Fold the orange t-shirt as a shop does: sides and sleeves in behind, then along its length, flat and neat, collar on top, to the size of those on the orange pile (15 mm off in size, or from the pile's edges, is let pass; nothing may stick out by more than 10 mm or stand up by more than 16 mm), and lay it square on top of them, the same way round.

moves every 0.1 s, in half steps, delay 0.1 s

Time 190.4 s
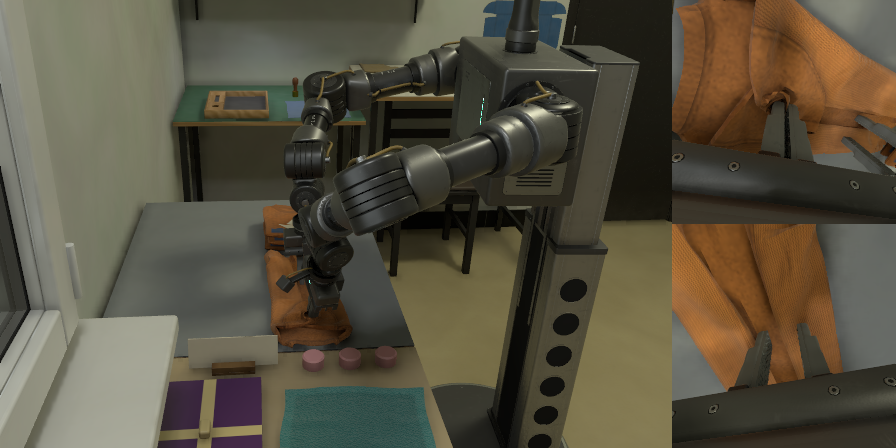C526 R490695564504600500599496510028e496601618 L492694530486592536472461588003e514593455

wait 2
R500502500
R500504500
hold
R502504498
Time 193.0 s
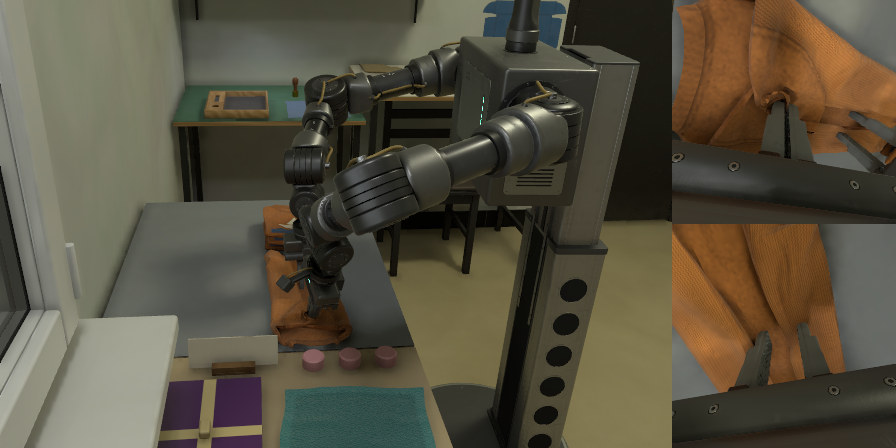C526 R489697563504600501599496510036e497602616 L492694530486592536472461588003e514593455

R496502501500500500507
hold
R496502499500500500508
R494502501
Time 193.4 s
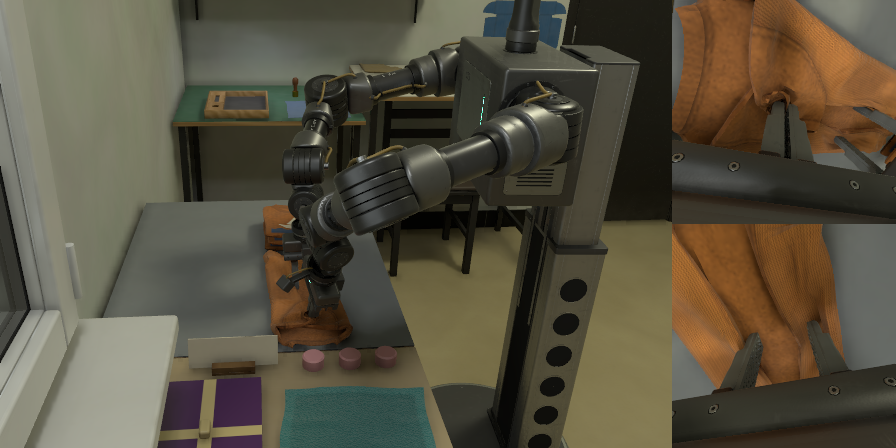C526 R489697563504600501599496510055e497602616 L492694530486592536472461588003e514593455

R494504501
hold
hold
hold
R500500502 L502500500
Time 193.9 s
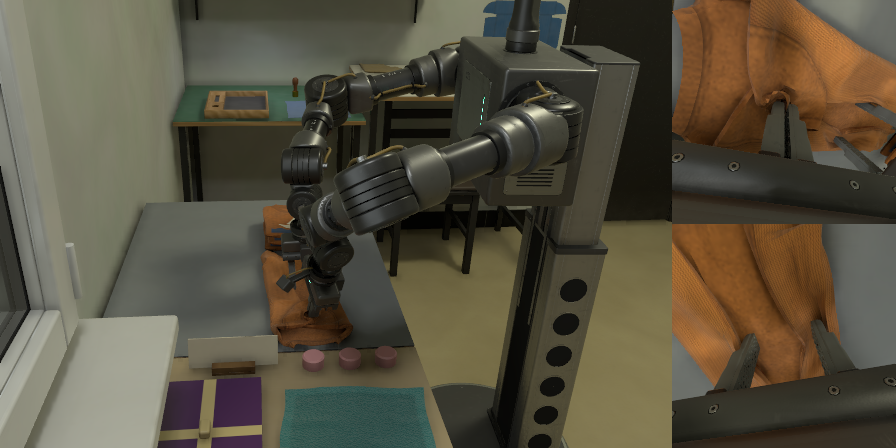C526 R488697563504600501599496510056e497602616 L492694530486592536472461588003e514593455

R500498502
R498494502500502500500 L504500501
R498488500 L508500503500498500500
R500486500 L510500504
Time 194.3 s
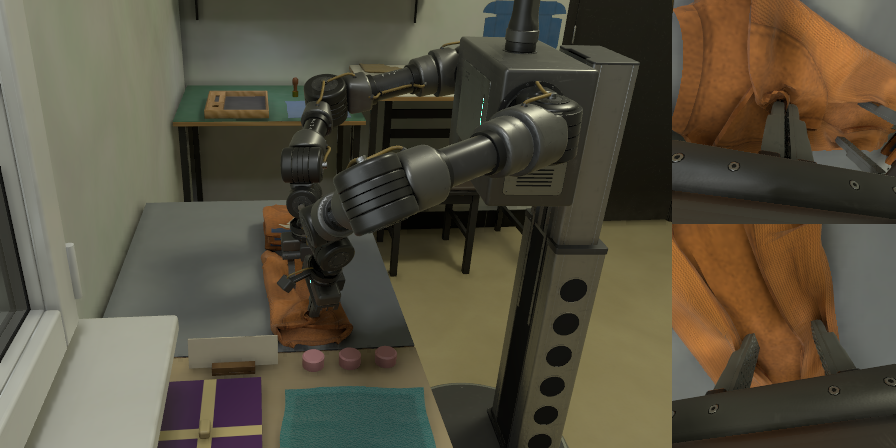C526 R488697563504600501599496510056e497602616 L492694530486592536472461588003e515593455

R502484500 L510498504500498498500
R502486502498500500500 L508498503500498498500
R500488502 L506500503
R500490502500500502500 L506500503500498500500
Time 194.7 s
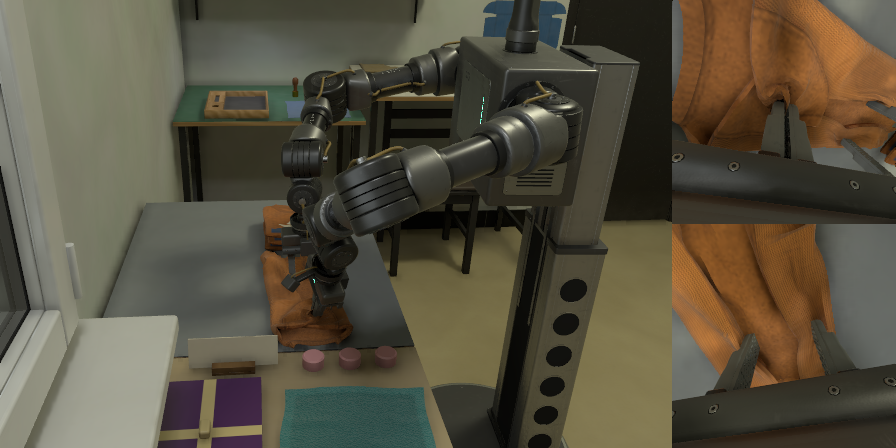C526 R488694563504600500599496510056e496600617 L494693531486592536470461587003e515594455

R500492500 L506500501
hold
hold
hold
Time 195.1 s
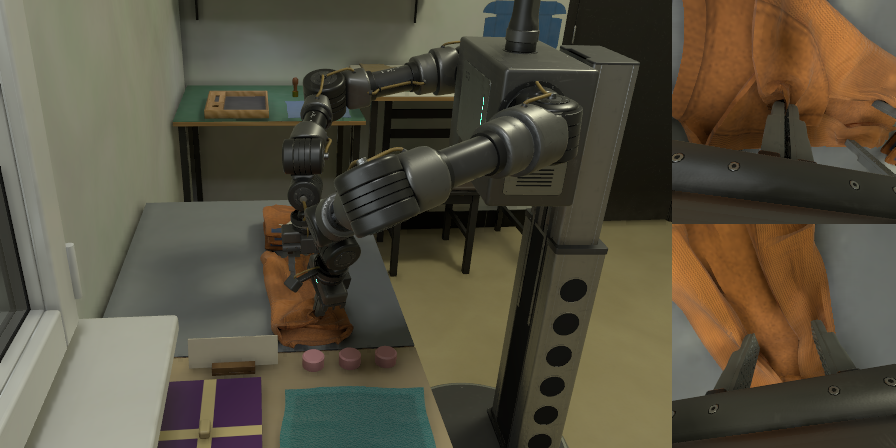C526 R488692563503600500599497510056e496599618 L495694531486592536469461587003e515594455

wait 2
L500498502500500500513
L500496502500500500522
L500494502
hold
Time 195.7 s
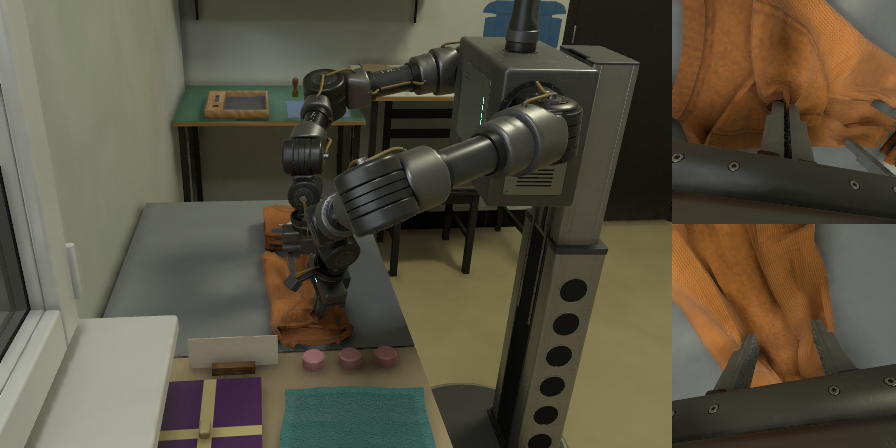C526 R488692563503600500599497510056e496599617 L495693531486592536469461587017e515593455

L500498500
hold
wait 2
R501494504 L501494496
R503488509500500502500 L503486492e501480496
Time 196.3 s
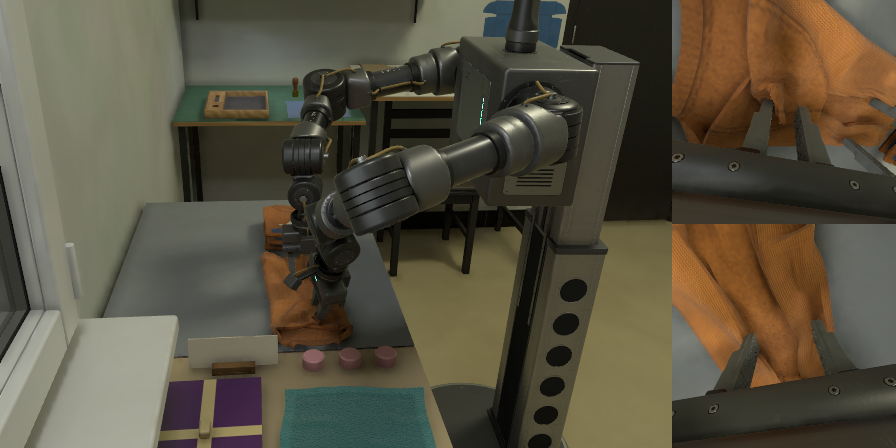C526 R488692563503600500599497510056e496599618 L495693531486592536469461587025e515593455

R504480515499500504500 L506480489498500498500e501474494
R507478519499500506500e492476527 L506474489
R512476524e491470529 L509470491494496497500
R514474525500500502505e492468525 L511468494493492495500
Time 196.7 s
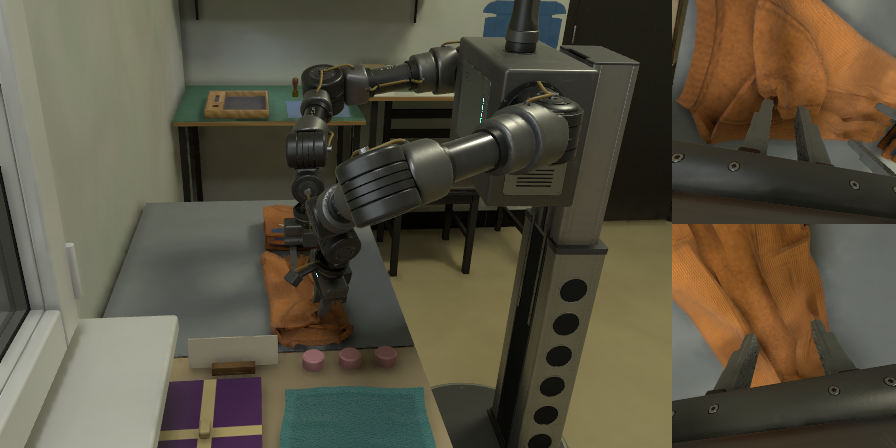C526 R489688567500600500600500510056e494595623 L496688529487593535468462587025e515588454

R518476527e494472527 L514470498489484492500
R518480525500500498508e495482521 L514472498487476490500
R517484521e497480520 L514476498489474490500
R514488516e498478514 L512482498491476491500
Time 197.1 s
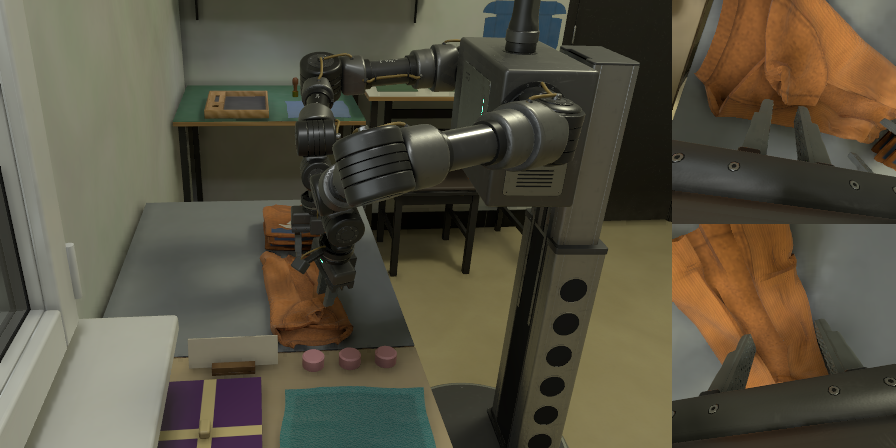C526 R493684572500600500600500510064e493590628 L499682528488596526455471585025e512581458

R511492510e499484508 L511488498491480493500
R509494506e499498506 L508492499493486495500
Re499502504 L504496501
R502500502
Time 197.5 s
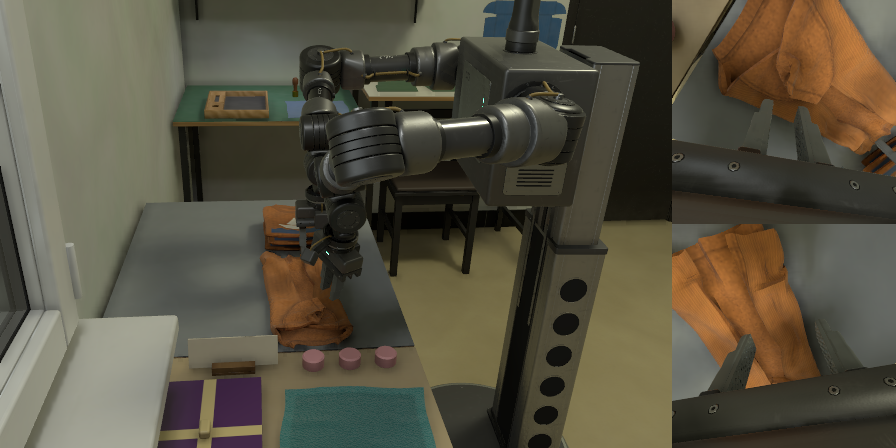C526 R495682574500600500600500510064e493588629 L501679528489597520444477580025e510578462

R500500500
hold
R500500500500500500503 L500500500500498500503
R498500502 L497500504500494498500
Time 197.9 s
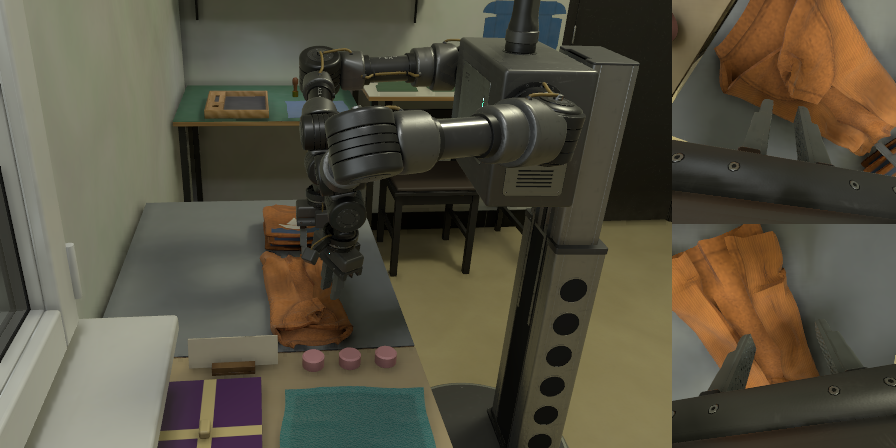C526 R495682574501600500600499510064e493588629 L501679528490597520443478579025e510578462

R493500503500498500505 L495500507499488494511
R489500502 L492500513497482491500
R485500504498498502503 L489500517497476491508
R485500506498496502500 L487502518498470489500
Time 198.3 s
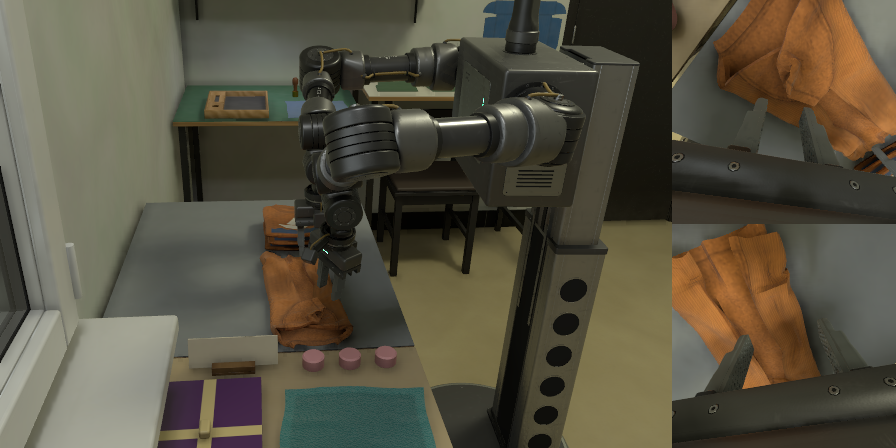C526 R493682574501600500599500511072e493588630 L500680530492598518435481573042e508578466

R485502508498496500500 L487502520498468488509
R483502505498498500500 L484504522496466489500
R483502505498498500505 L484504522496466489508
R483502505496498499500 L486504522497466491500
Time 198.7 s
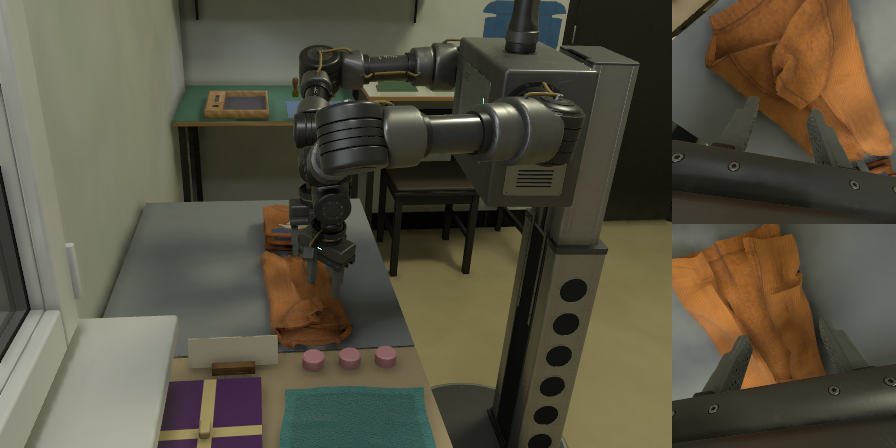C526 R490682575500600498599500513072e493588632 L497680533496599515420488558053e505578472

R483502505496496499503 L484504522497464491507
R483502505 L484506522497464493500
R483504505498498502503 L484506522497464493508e488506537
R485504506 L486508524497464495500e488506535
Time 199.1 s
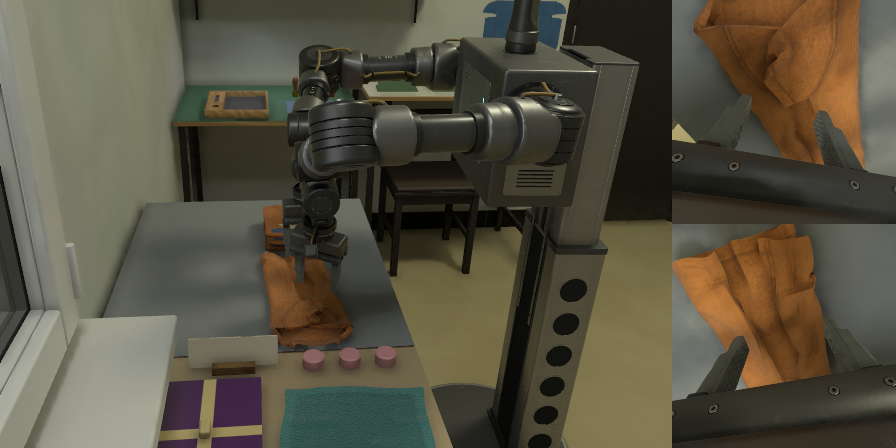C526 R486683577501600496599500515083e492589634 L493681539499599511406495533074e502580480

R485506506498498500503 L484508524499464496507e491508533
R485508504496498499500 L484512524499464496500e491514529
R485510504496498499503 L484514522499464496506
R485516504496498501500 L486520522498466498500
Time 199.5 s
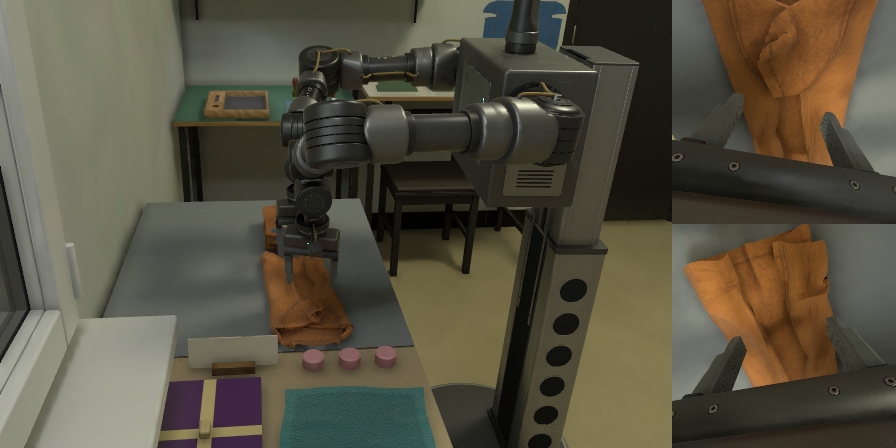C526 R483684578501600494599500516086e492589636 L490683543500600510401499510083e500581485

R487522504 L486524522498468498503
R489526502498500500500 L487528518500474498500
R493530503498500500500 L492534511500482498500
R498532502 L497536506500490500500
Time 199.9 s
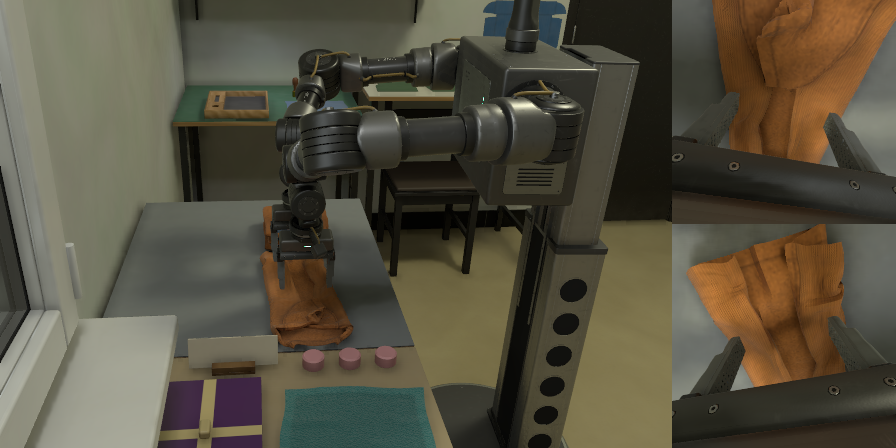C526 R480689578501600492599501517089e493593637 L487689548500600509401501486092e499589490

R500530500 L500532502
R500524500 L500524500
R500518500 L500518500
R500510500
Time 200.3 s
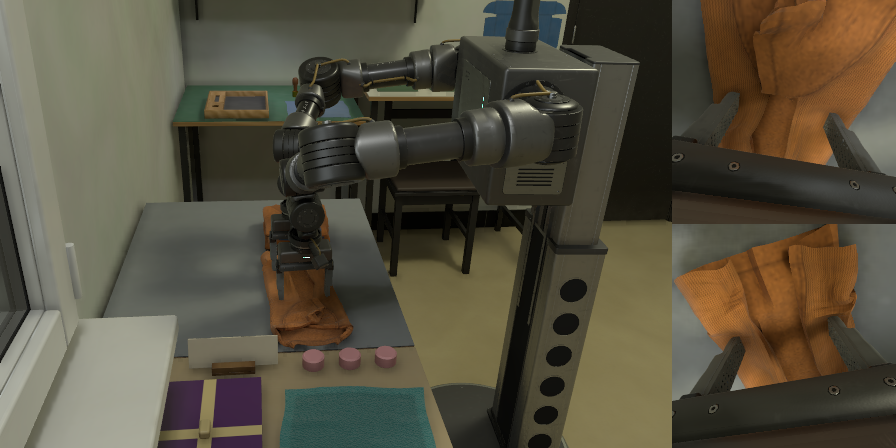C526 R480695579501600491599501517089e493597636 L487695548499600509401501483092e499592491

hold
hold
hold
hold
hold
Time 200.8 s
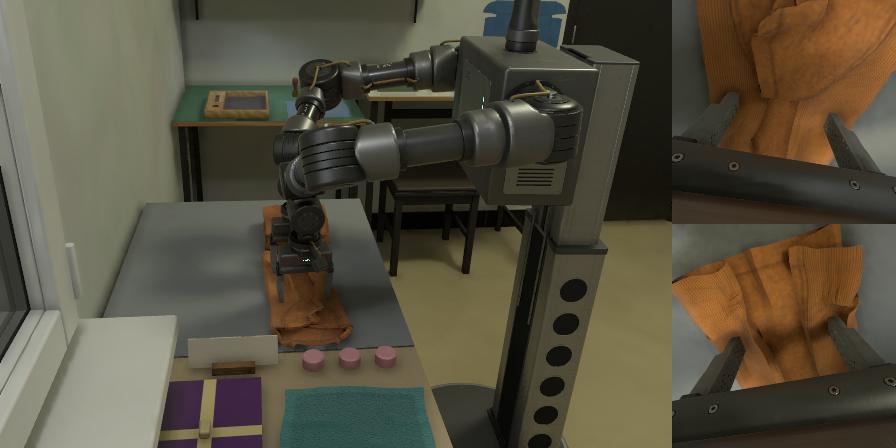C526 R480696579501600491599501517089e493598636 L487696548499600509401501483092e499593492

L500502500
R500502498
L500504500
R500504500
L500502500
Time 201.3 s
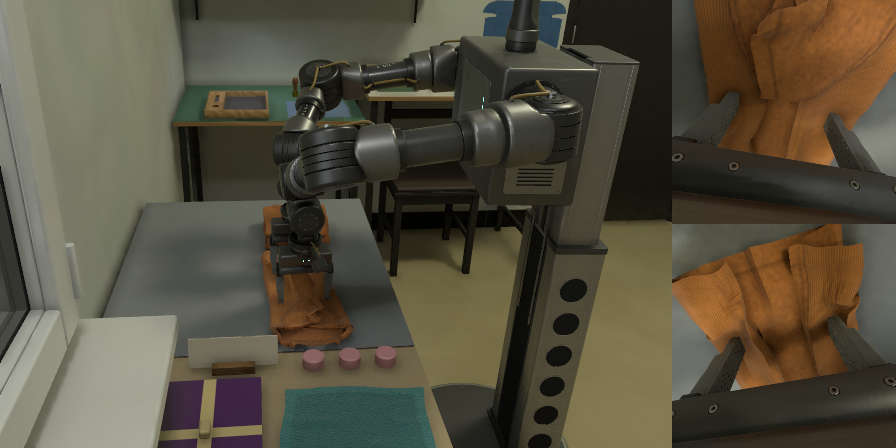C526 R480696578501600491599501517089e493598636 L487696548499600509401501483092e499594492

R500502500 L500502500
R500502500
L500502500
R500502500 L500502500
R500502500500500500507 L500502500500500500506
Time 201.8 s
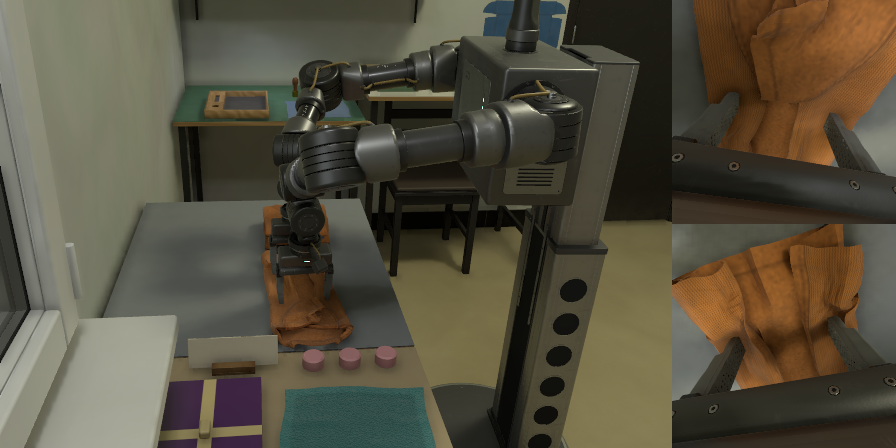C526 R480697578500600491599501517089e493598636 L487697548499600509401501483092e499594492

L500502500
hold
L500498500
R500502500
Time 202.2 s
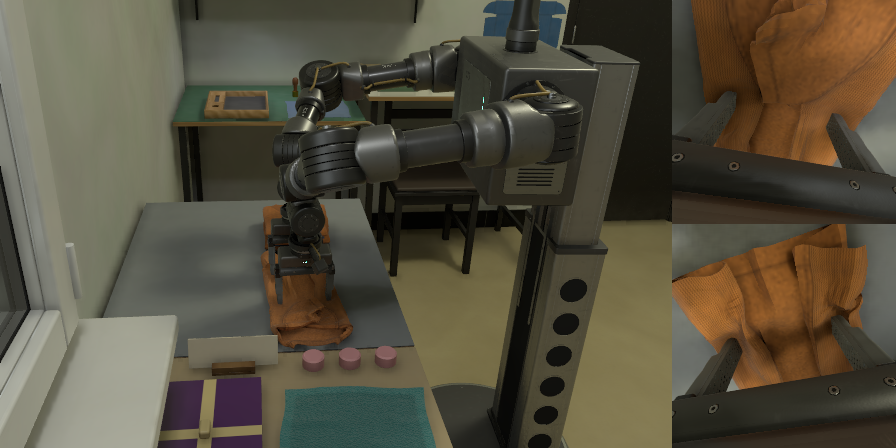C526 R480697578500600491599501517096e493598636 L487697548499600509401501483097e499594492

hold
hold
R502502500
hold
R500502500
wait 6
R500504500
hold
R500502500
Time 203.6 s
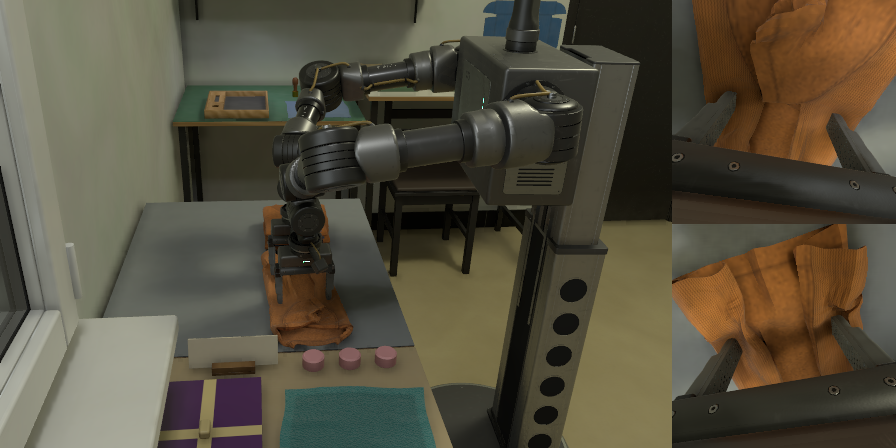C526 R480697578501600491599501517096e493598636 L487697548499600509401501483098e499594492

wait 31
R500502500500500500506 L500500500500500500506
hold
hold
hold
R500504500500500500508 L500500500500500500507
L500502500
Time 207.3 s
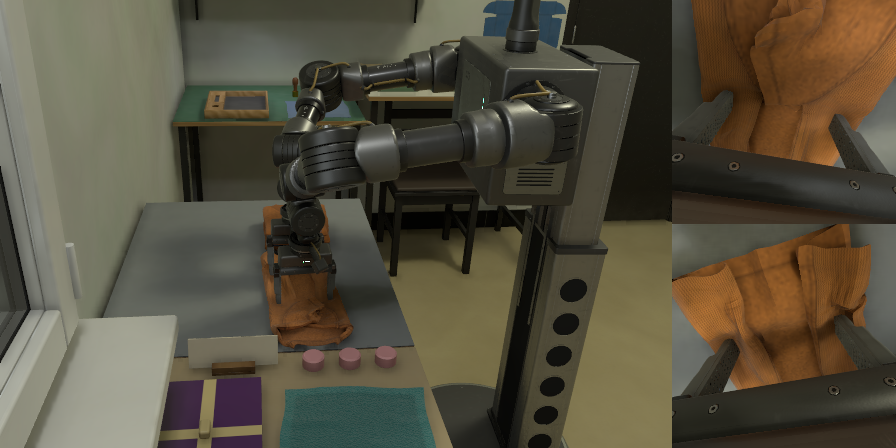C526 R480697578501600492599501517102e493598636 L487697548499600509401501483103e499594492

R500502500
hold
L500502500
hold
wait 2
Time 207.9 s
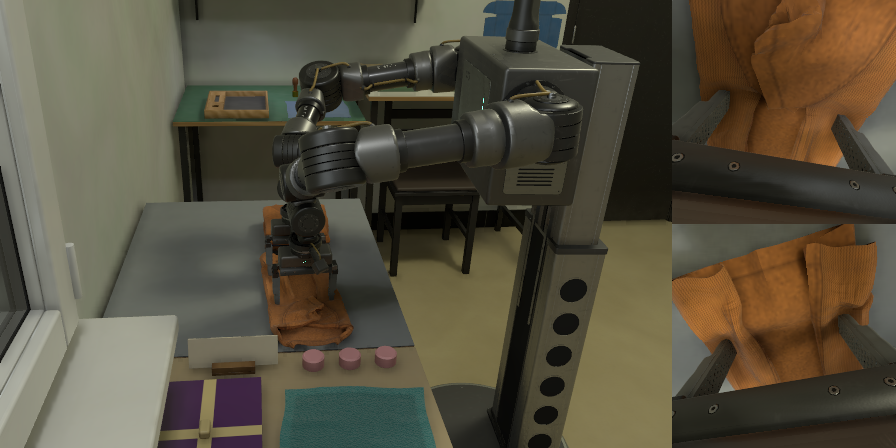C526 R480697578501600492599501517110e493599636 L487697548499600509401501483110e499594492

R500494500 L500492500
R500482502 L500482500
R500470502 L500470500
R502460500498500500490 L500462498498500500490
R507454495500496502492 L498456489498498498492
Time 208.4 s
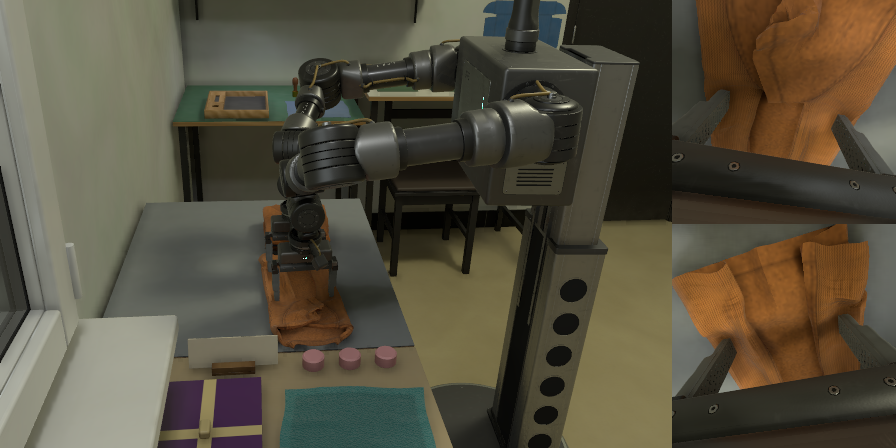C526 R480693579501600491599501517110e493595638 L487693548499600509401501483110e499590491

R511454492501492504479 L495454481497494495479
R515456484501490506500 L490456472497492493500
R519460481501488506474 L487460466497490491478
R524466479503484509500 L486466461497488491500
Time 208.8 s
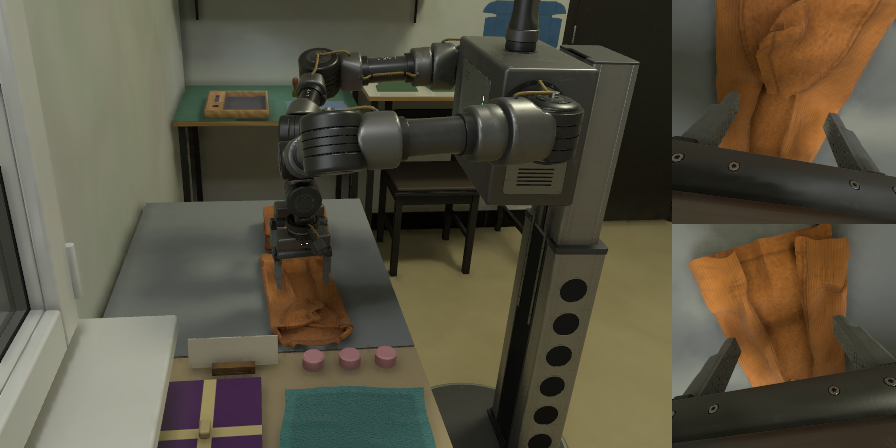C526 R483683576498600491597504522085e492589637 L486683544502600507402504479082e500584487

R526470478502484511485 L486468459497488491487
R529472472500482510500 L486472459497486491500
R531474469498480510488 L485474457499484492489
R532478467498480510500 L483480455499480492500e510482473
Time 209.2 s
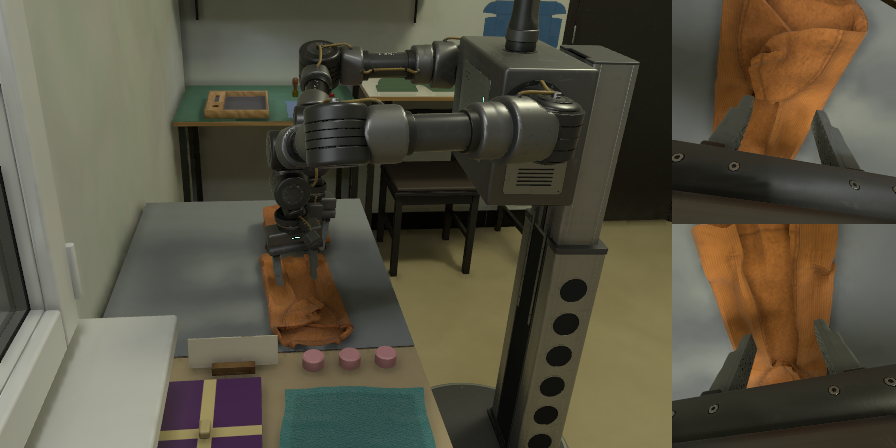C526 R488677571492599491593511535056e492584632 L483677535508600506405509470056e501580481

R532482465498480510492e503480466 L483482453499480492491
R532488465499480508500 L484486459497480493500
R527490468499482508495 L486490463497482495496
R524498475499484506500 L491498470499486496500
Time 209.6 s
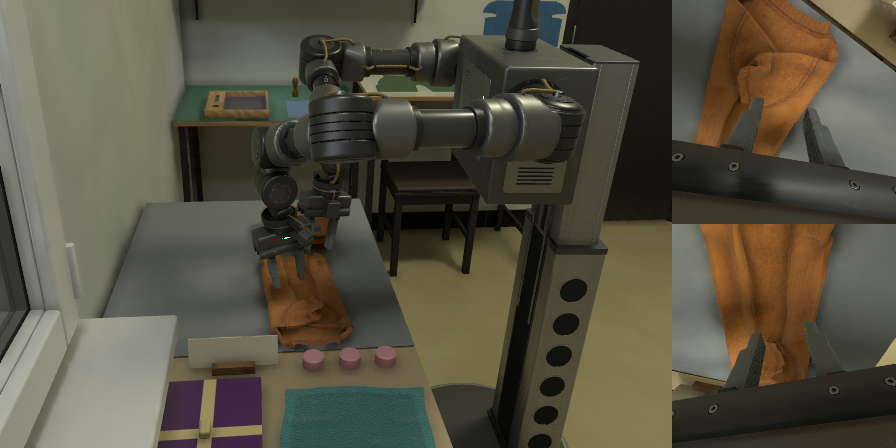C526 R495673564486598489586517547038e493581625 L479673526512599506411514456039e503577477

R515496482499488506500 L491496478500490498500
R507498491 L494498489
L498500498
L500500502498500500500
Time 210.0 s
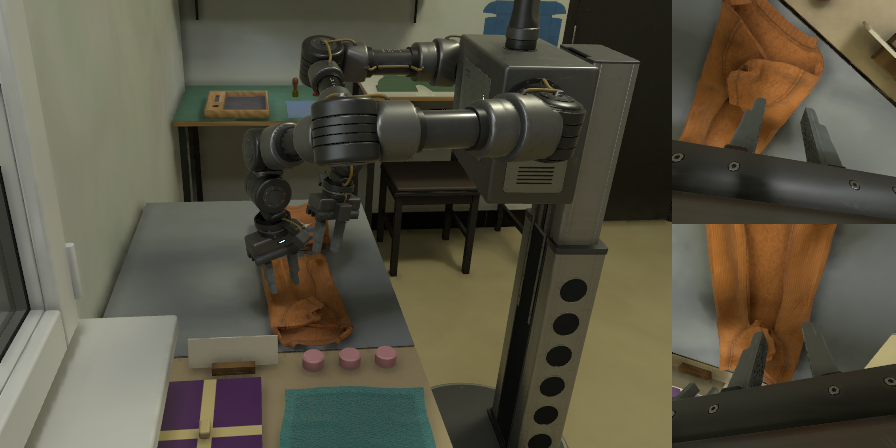C526 R498673561484598487582520553038e494581622 L477673522513599507414515451039e504577475

hold
hold
B500500499
B500500492
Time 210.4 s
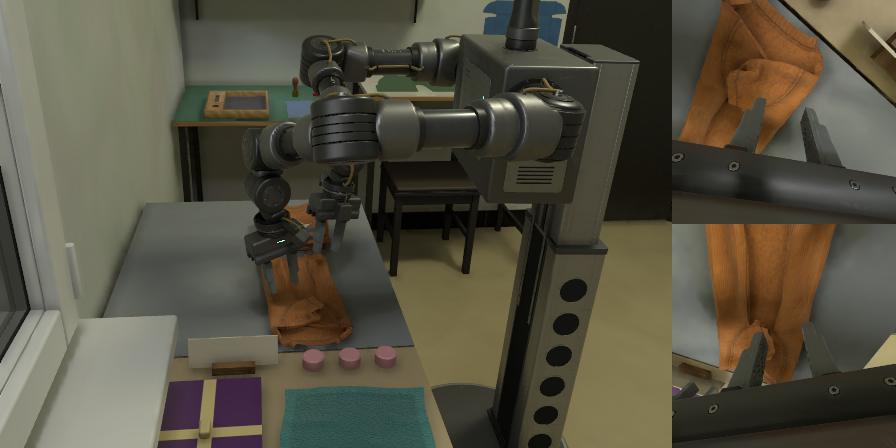C526 R498673561484598487582520553038e494581622 L477673522513599506414515451039e504577476

R500500500 B500500480
B500500465
L499500506 B500500451
R499500504 B500500439
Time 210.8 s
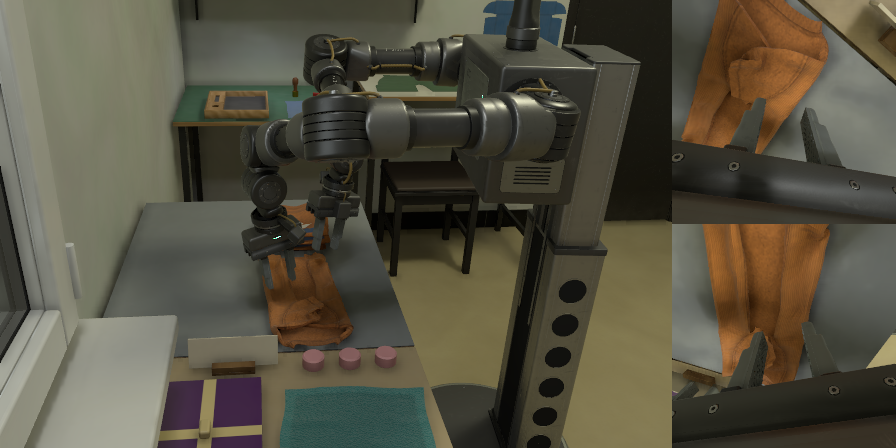C526 R497673568483598489586520547038e498581632 L474673531514599505411515457039e495577485

R501500504 B500500431
L502498502 B500500426
B500500424
B500500424
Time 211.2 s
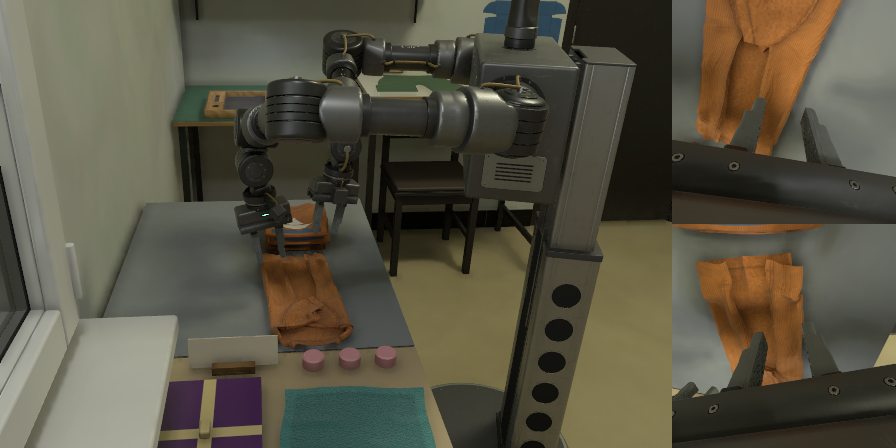C526 R498673591481598492594520529038e513581654 L468673559515599502404515476039e479577511

L500500500 B500500427
B500500436
B500500445
B500500457
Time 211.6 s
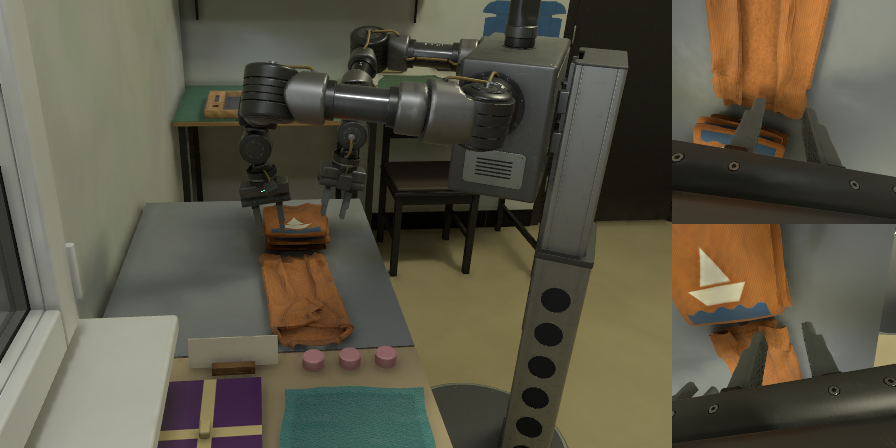C526 R503673613480598496597520509038e530581671 L468673588515599499401515496039e469577537

L501500496 B500500470
R498500498 B500500486
L499500496
R499500496
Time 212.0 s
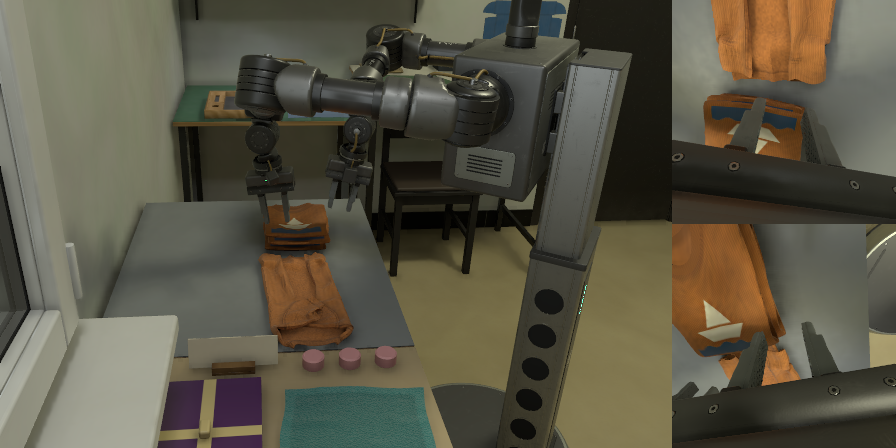C526 R506673620480598497598520502038e535581675 L469673598515599498401515503039e467577545

hold
hold
hold
R498500488500498500500 L500500500500500500497
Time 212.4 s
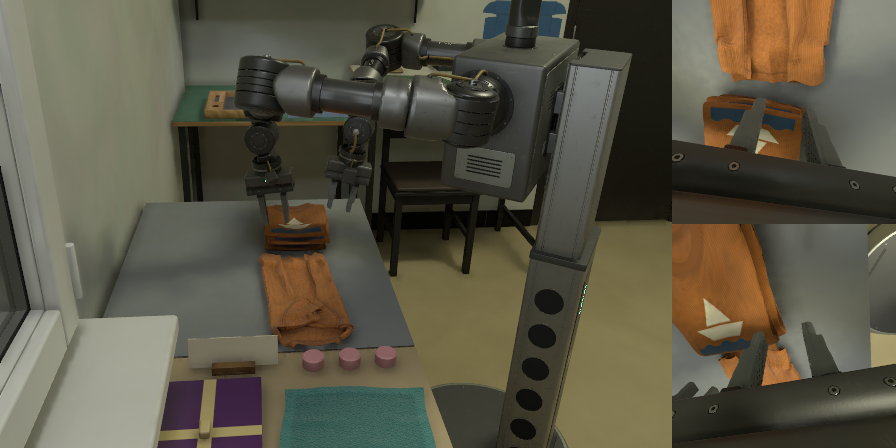C526 R506673620480598498598520502038e535581675 L469673598515599498401515503039e467577544

R493500470500498500497 L498500500502498500495
R487502453502496500500 L494502497504496501500
R483504443502492500497 L491504494504494499500
R476508431502490502500 L487510492502492498500
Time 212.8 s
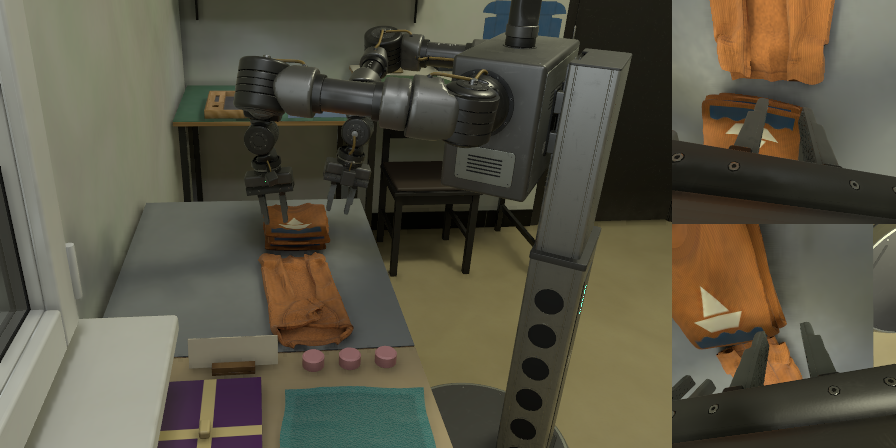C526 R504673613480598498598520505034e532582666 L468673597514599500401514501034e466577542

R473514427502488502500 L482516485501488496500
R472530433504488503500 L476530472499482494500
R475546443503488505500 L473544463498478489497
R480556460501490504500 L479556468497480491500
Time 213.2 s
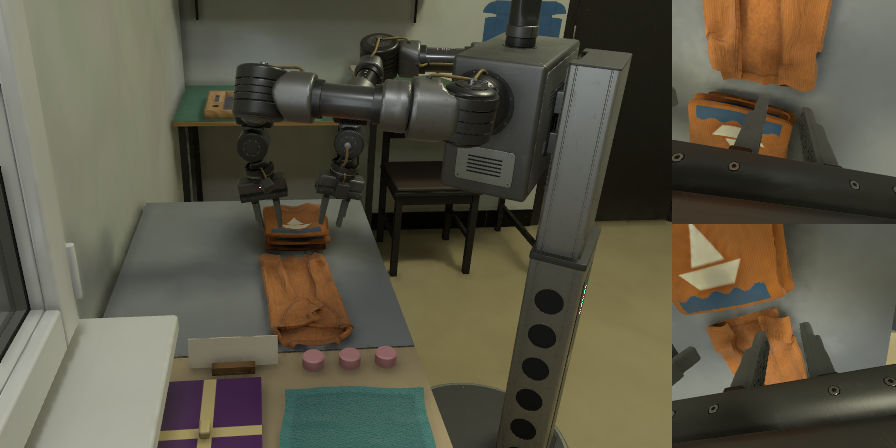C526 R499678599479598498597521513034e529587651 L464678593518598502402518491034e466583538

R485556479500492502500 L485558479498486498500
R493548495 L493550491
R498536500e504540499 L499536496498498502500
R500518500e504530503 L500518500
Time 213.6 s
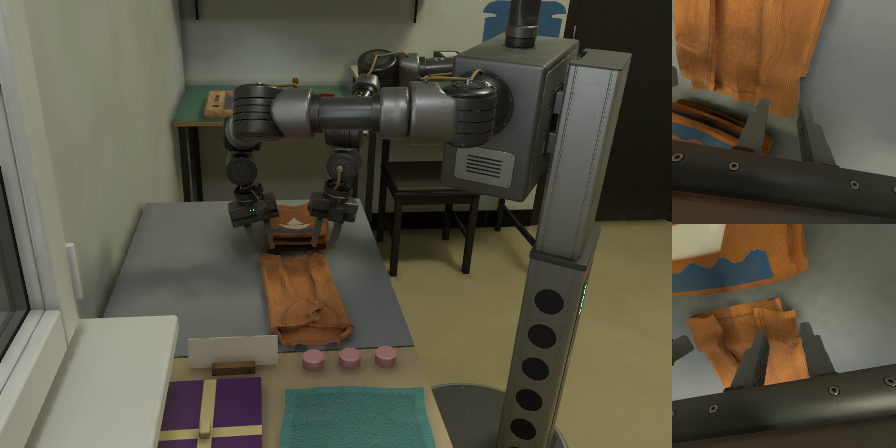C526 R496688595478598498596522518034e529593647 L461688589521598502404521482031e466589538

R502506500 L500506500
R502500500
hold
R500500500 L500500500
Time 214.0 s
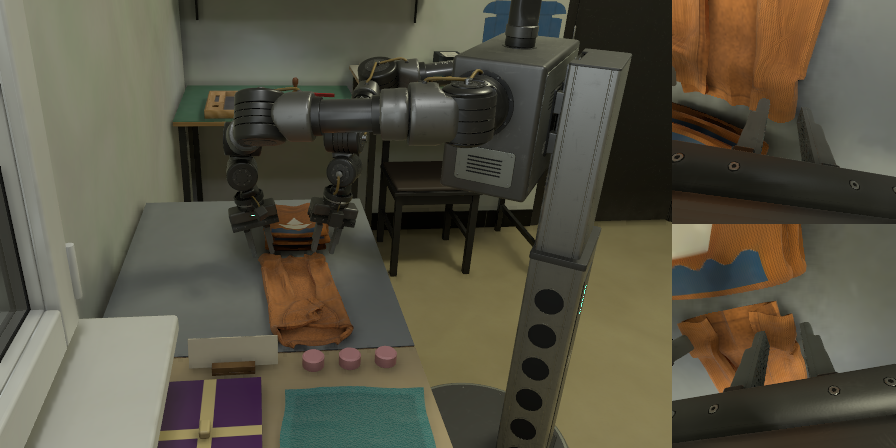C526 R496691595478597497596522518034e530597648 L461691589520598502404520482031e466591538

R500504500 L500502500
R500508500 L500506500
R498512500502498498500 L500512500
R498514500 L500516500500498502500
